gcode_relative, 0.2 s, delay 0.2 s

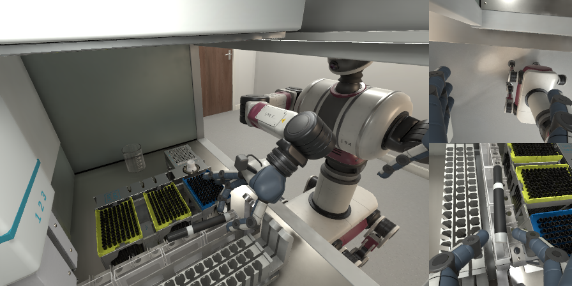R 735 120 129, 68 -19 -71, -11 -98 15, 31, tips 0 -25 145, 23 103 129, 0 23 146, -23 102 129. L 415 325 199, 0 0 -100, 0 -100 0, 126, tips 0 76 145, 23 -74 147, 0 -74 147, -23 -74 147. Camera 898 372 475, -42 -77 -49, -87 49 -3

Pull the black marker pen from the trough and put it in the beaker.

T1 G91 G1 X0.0 Y0.0 Z0.0 A0.0 B0.0 C0.0 S16.1
T1 M100 (thumb) 0.0 2.8 0.0
T1 M100 (middle) 0.0 -3.5 0.0
